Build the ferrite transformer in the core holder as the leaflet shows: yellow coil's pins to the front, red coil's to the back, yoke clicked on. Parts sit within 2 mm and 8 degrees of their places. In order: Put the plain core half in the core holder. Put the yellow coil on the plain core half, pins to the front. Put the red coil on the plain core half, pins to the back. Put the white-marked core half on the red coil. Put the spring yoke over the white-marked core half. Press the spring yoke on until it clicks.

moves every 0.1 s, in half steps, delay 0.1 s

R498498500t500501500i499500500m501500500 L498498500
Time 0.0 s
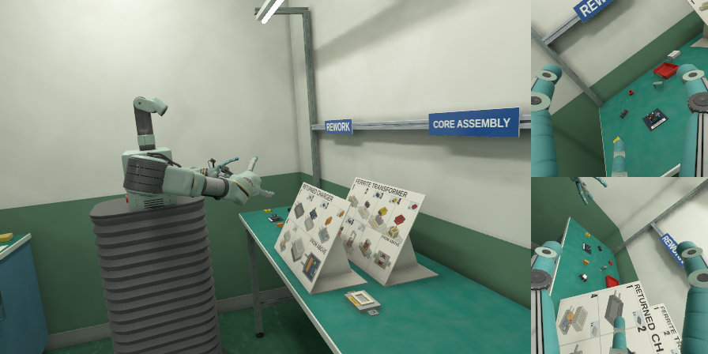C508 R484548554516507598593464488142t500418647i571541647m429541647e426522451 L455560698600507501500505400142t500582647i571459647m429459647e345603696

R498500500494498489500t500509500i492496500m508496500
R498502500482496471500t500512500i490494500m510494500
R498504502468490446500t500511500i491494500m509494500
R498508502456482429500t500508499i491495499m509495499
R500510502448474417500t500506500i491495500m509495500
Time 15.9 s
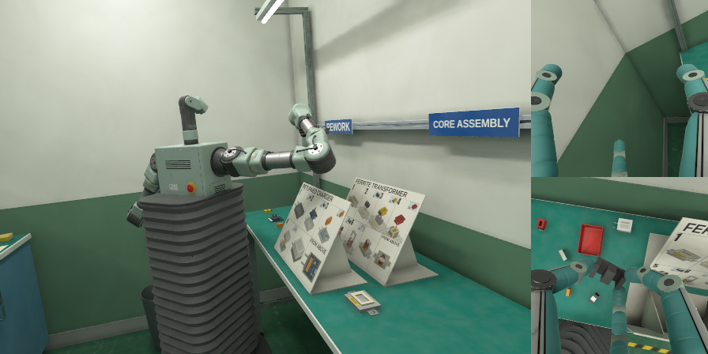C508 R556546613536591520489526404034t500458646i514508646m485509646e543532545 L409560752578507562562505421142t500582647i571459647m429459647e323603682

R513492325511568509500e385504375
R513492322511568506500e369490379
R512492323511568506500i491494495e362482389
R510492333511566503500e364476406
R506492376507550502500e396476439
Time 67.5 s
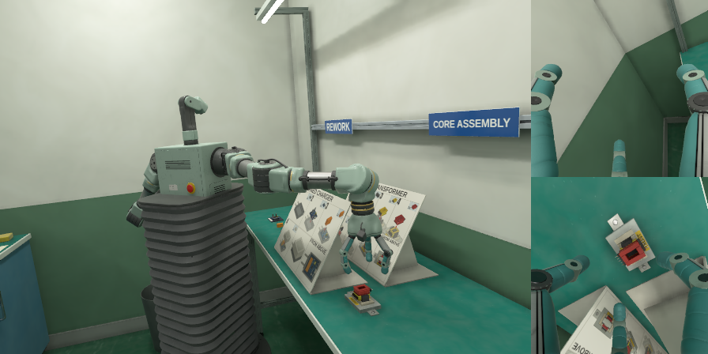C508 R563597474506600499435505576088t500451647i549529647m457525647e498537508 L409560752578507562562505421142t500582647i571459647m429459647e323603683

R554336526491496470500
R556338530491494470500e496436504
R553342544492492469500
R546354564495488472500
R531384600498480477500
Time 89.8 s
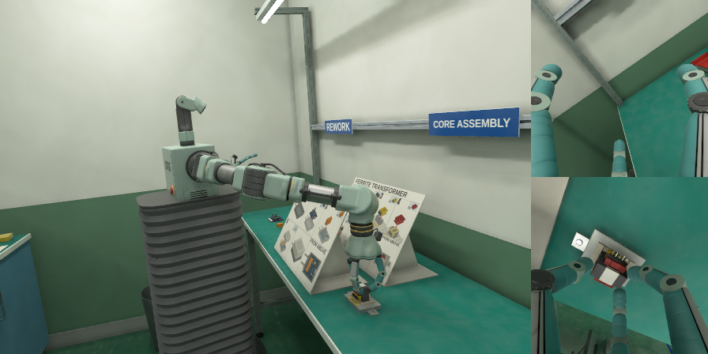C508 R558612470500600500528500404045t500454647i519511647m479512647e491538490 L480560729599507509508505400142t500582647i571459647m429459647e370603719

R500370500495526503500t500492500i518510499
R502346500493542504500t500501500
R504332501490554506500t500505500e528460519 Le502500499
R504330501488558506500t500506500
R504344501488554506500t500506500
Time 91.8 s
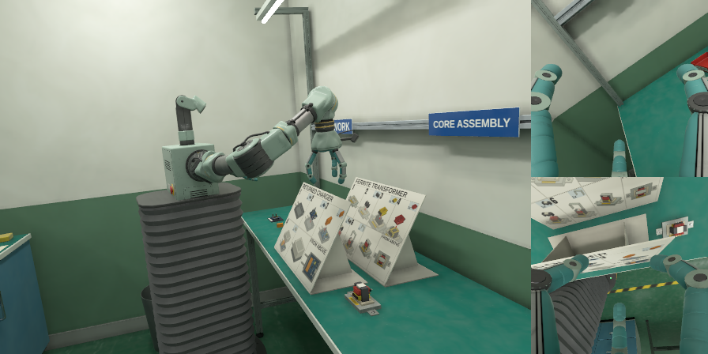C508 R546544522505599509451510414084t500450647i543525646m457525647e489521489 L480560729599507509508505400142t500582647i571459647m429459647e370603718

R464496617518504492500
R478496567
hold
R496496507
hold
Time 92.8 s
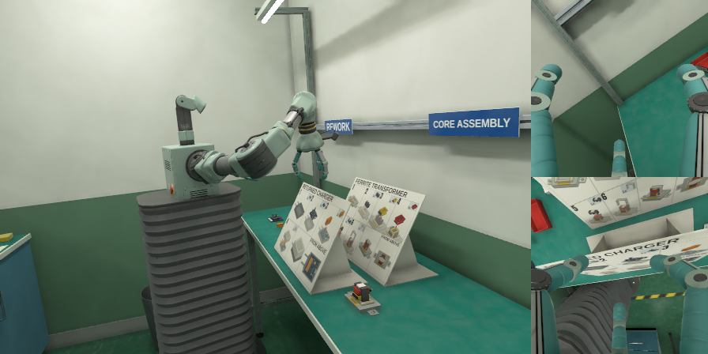C508 R538544550512597522449525418084t500450647i543525646m457525647e492521491 L480560729599507509508505400142t500582647i571459647m429459647e370603718

R450494669523508489500
R448494669523506489500
R449494667523506489500
R451496667525506489500
R450496669525506491500
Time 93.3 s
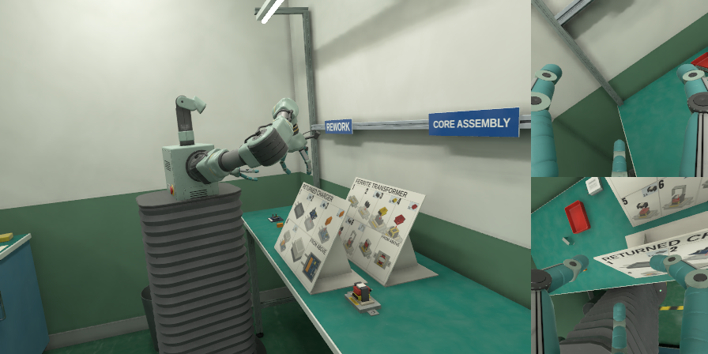C508 R530543583522592533447540425084t500450647i543525646m457525647e501514500 L480560729599507509508505400142t500582647i571459647m429459647e370603719

R450498669525506491500e575452610
R450498669525506491500
R454504668523504491500
R464522664520504492500
R477546659514504493500
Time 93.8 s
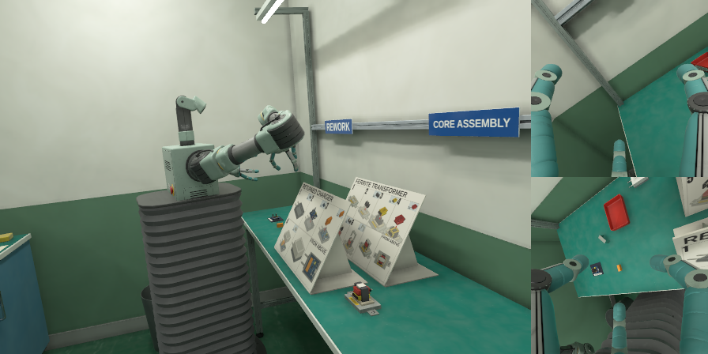C508 R521543617529584546447554435084t500450647i543525646m457525647e516504522 L480560729599507509508505400142t500582647i571459647m429459647e370603719

R498578639507504496500
R517606621500502498500
R532628600494502501500e542558621
R541638588489502502500e533568613
R545642580487502501500
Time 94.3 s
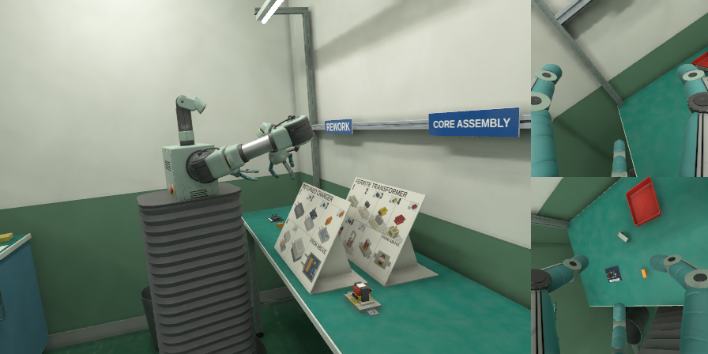C508 R520559646532582548446557438084t500450647i543525646m457525647e528508552 L480560730599507509508504400142t500582647i571459647m429459647e370603719

R546644576485502501500
R548646577485502501500
R548644575485502501500
R544630568488502499500
R537608554490502500500
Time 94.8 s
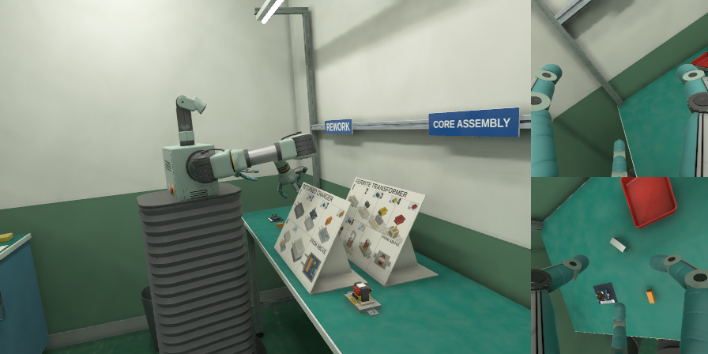C508 R529588662531587539444550434084t500450647i543525646m457525647e532524573 L480560729599507509508505400142t500582647i571459647m429459647e370603719

R525570533
R513534513496500499500
R506510501
hold
hold
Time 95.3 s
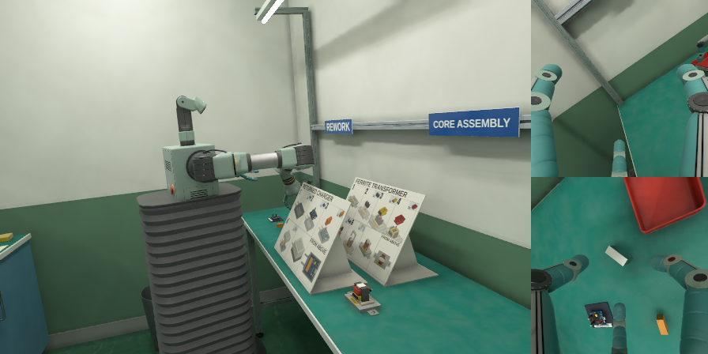C508 R534603670531589534444546432084t500450647i543525646m457525647e531533583 L480560729599507509508505400142t500582647i571459647m429459647e370603719

hold
hold
hold
R501498496
hold
hold
R501498496
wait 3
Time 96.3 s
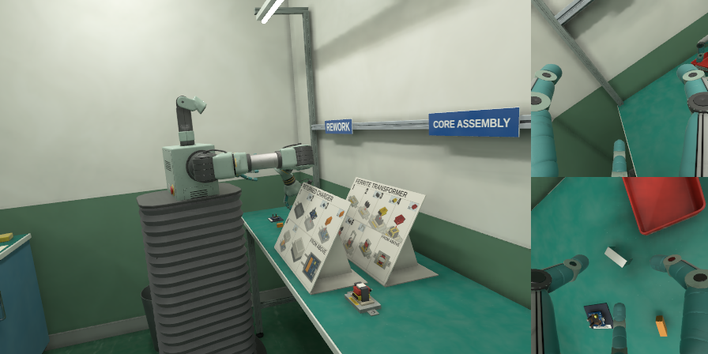C508 R535603670531589534444546431084t500450647i543525646m457525647e531533583 L480560729599507509508505400142t500582647i571459647m429459647e370603719

Rt500492500i488493501m513493501
Ri493496503m507496503
Ri493496503m507496503
Ri493496503m507496503
Ri492496502m508495502
Ri491495501m509495501
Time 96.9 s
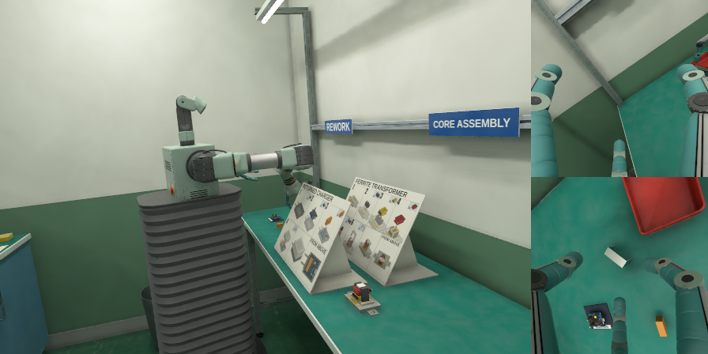C508 R535603670531589534444546431076t500442647i535520650m465520650e531533583 L480560729599507509508505400142t500582647i571459647m429459647e370603719

Ri489494500m511494500
Ri489493499m512493499
Ri488493498m512493498
Ri488493497m513493497
Ri488493497m512493497
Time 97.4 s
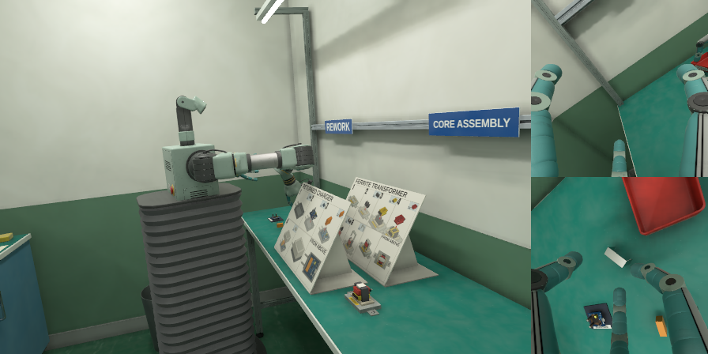C508 R535603670531589534444546431052t500442647i520511650m481511650e531533583 L480560729599507509508505400142t500582647i571459647m429459647e370603719

Ri491495497m509495497
Rm505497498
hold
R502506500492500508500
R509520506477500521500
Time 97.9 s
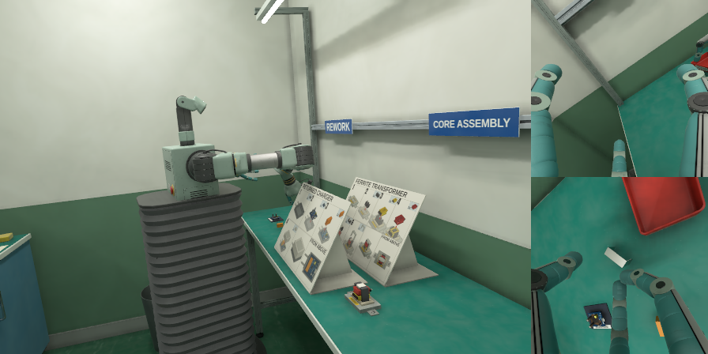C508 R535603670531589534444546431034t500442647i508504647m493504647e531533583 L480560729599507509508505400142t500582647i571459647m429459647e370603719

R513532513461500534500
R515542516454500540500
R514546518453500544500
R509550514462500538500
R504552509476500525500
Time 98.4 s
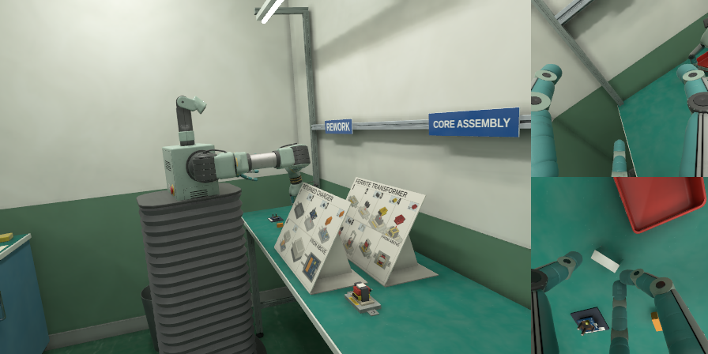C508 R537611671512599511437516424034t500442647i508504647m493504647e528534597 L480560730599507509508505400142t500582647i571459647m429459647e370603719

R501546502487500513500
R500530498
hold
hold
hold
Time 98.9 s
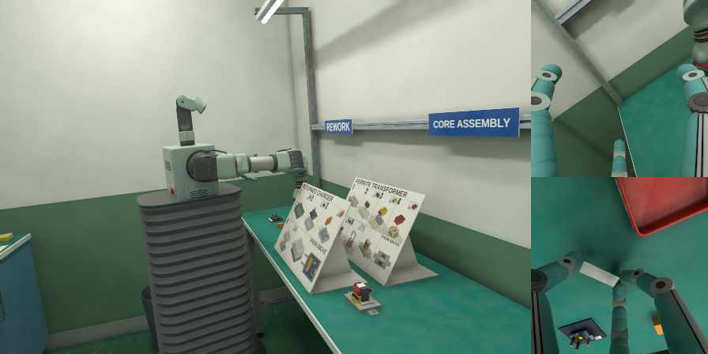C508 R538619673500600499436499423034t500442647i508504647m493504647e523540607 L480560729599507509508505400142t500582647i571459647m429459647e370603719

hold
Rt500508500
hold
Rt500506500
Rt500506500i499499500
Rt500508499i498498500m501498499
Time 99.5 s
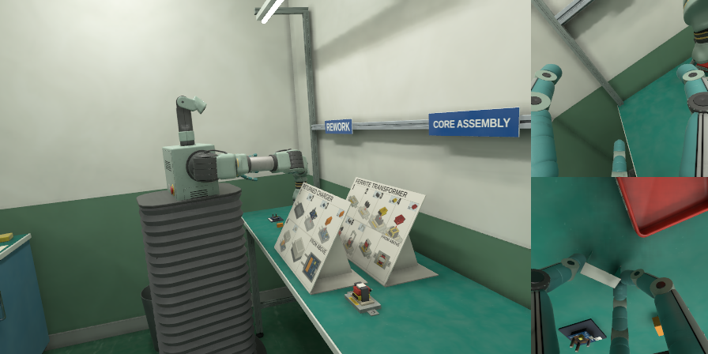C508 R538619673500600499436500423031t500447647i508505647m493505647e523540607 L480560729599507509508505400142t500582647i571459647m429459647e370603719

Rt500510499i497497500m501497499
Rt500511498i497496499m501496499
Ri496494498m502494498
Rt500511498i497493496m503493497
hold
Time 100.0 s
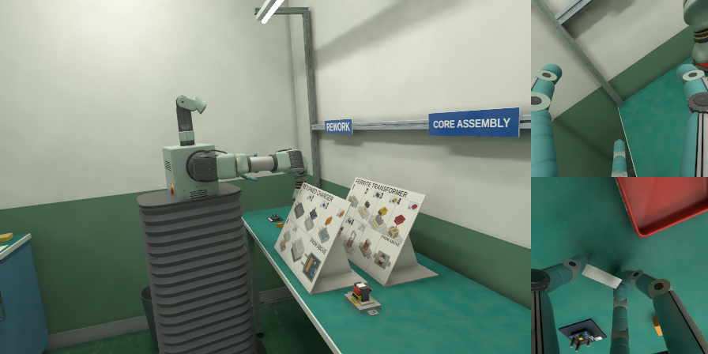C508 R538619673500600499436500423030t500449646i507506648m492506647e523540607 L480560729599507509508505400142t500582647i571459647m429459647e370603719

hold
R499484498t500500501i501499500m501499500
R497466495
R494436488502500499500i500499500m500499500
R489410475
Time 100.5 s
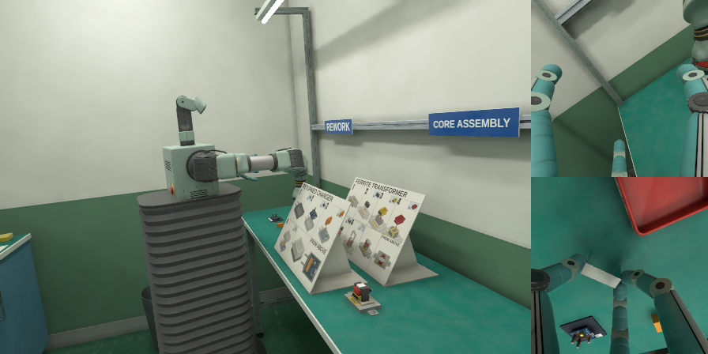C508 R538616673500600499436500423032t500447647i508505647m492505647e523539606 L480560730599507509508505400142t500582647i571459647m429459647e370603719

R478388446505498495500
R466378416508498494500
R457376393508498492500
R452378382508498492500
R450380379508496492500
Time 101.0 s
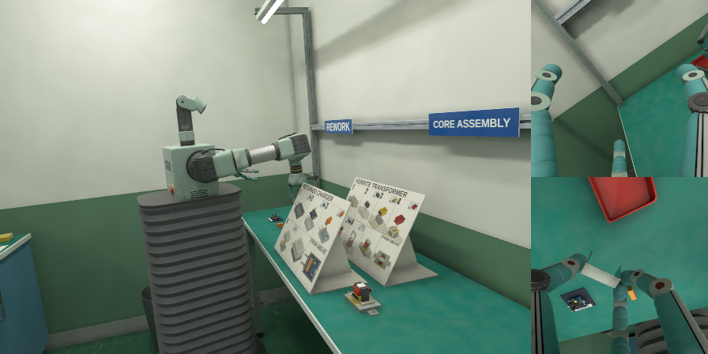C508 R533594660505600504437506422032t500447647i508506647m492505647e529523591 L480560729599507508508505400142t500582647i571459647m429459647e370603719

R450380379508496492500
R450380379508496492500
R450380379508498492500
R450380379508498492500
R451382377508498492500
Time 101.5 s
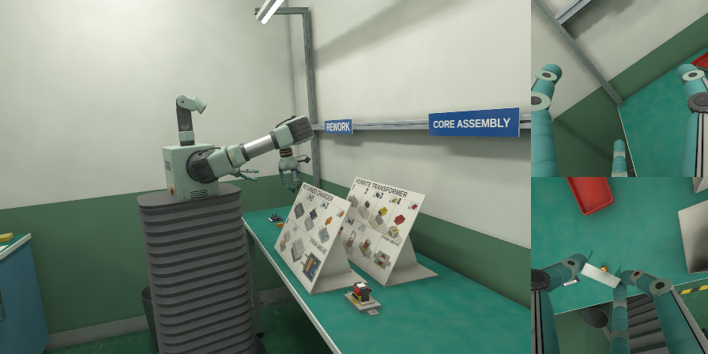C508 R523570636511599511440516422032t500447647i507506647m492505647e529507563 L480560729599507508508505400142t500582647i571459647m429459647e370603719

R452386374508496494500
R457394369506494493500
R468414357500490492500
R481438346494486490500
R498472335488482489500
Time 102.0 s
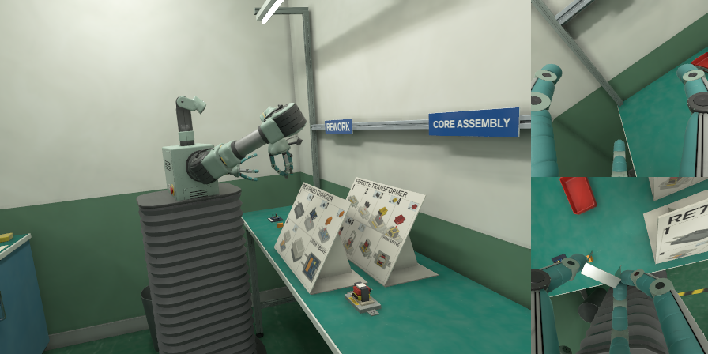C508 R515550610517597516444523420032t500447647i507506647m492505647e519497535 L480560729599507508508505400142t500582647i571459647m429459647e370603719

R509496332484480490500e421538354
R519516330481478492500e419556364
R523522331479478493500e417568374
R523526331477476493500
R523528331477476493500
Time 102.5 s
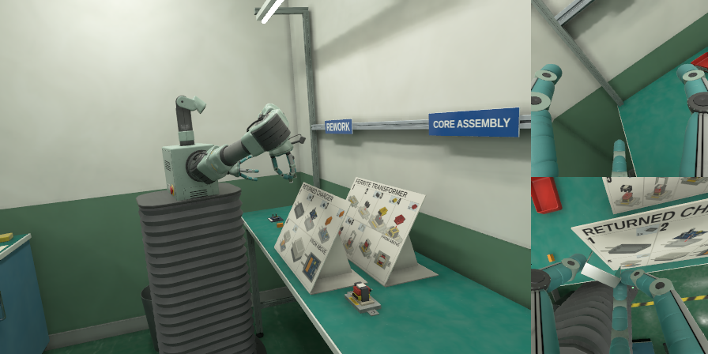C508 R519550576522597509458518411032t500447647i507506647m492505647e503504505 L480560729599507508508505400142t500582647i571459647m429459647e370603719

R523528333477476495500
R525528333477478495500
R525528333477478495500
R525530333477478495500
R523530333476476496500e414594457
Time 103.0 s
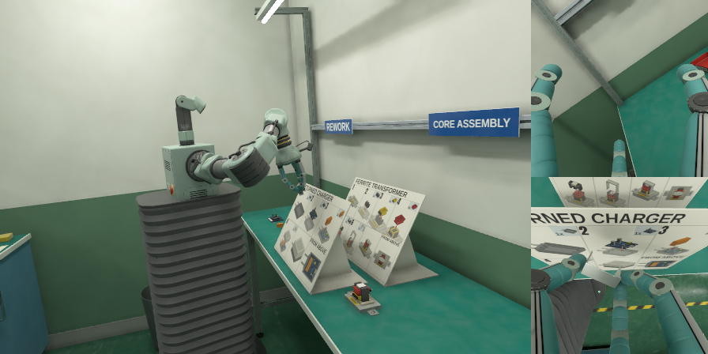C508 R524555542527596498474506404032t500447647i507506647m492505647e486527486 L480560729599507508508505400142t500582647i571459647m429459647e370603718

R523530333474478496500e406560464
R524528327472478497500e396528463
R525526317472478497500e389506466
R524524321472476497500e396492471
R523524325474476496500e405484478
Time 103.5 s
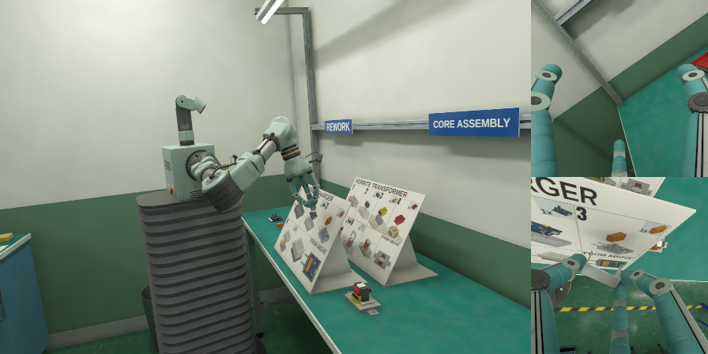C508 R530562509530595488489491401032t500447647i507506647m492505647e467540478 L480560729599507508508505400142t500582647i571459647m429459647e370603719

R524526329474478496500e427488487
R528528330474478498500e441486490
R537538340480478506500
R550558356487478513500
R570578395502480525500
